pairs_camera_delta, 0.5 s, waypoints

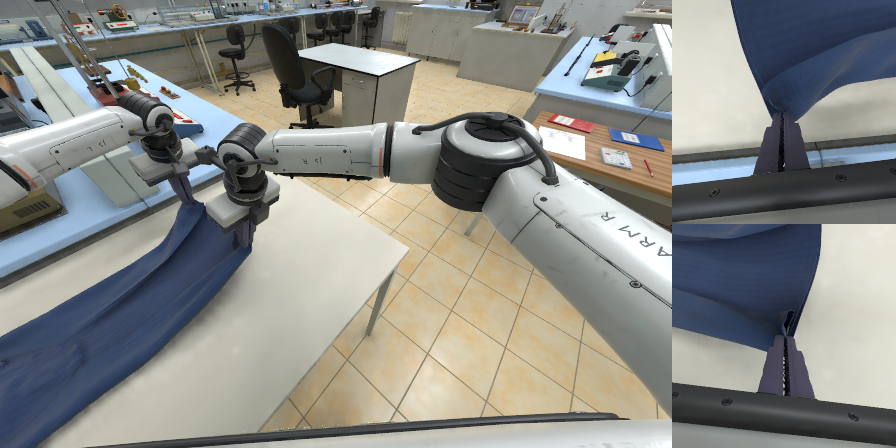R -212 36 527, -32 56 77, 57 -54 62, 3. L -414 -72 622, -27 50 82, -61 57 -55, 3. Base. Head -3 48. Camera 1333, 0 -67 -74

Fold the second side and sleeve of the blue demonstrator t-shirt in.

R: position x=+0 y=-2 z=-4 rotation rx=-0.3 ry=+0.0 rz=+0.2 grip=+1 | L: position x=-1 y=-3 z=-3 rotation rx=-0.1 ry=-0.1 rz=+0.2 grip=+1 | base forward=+0 left=+0 turn_left=+0.0
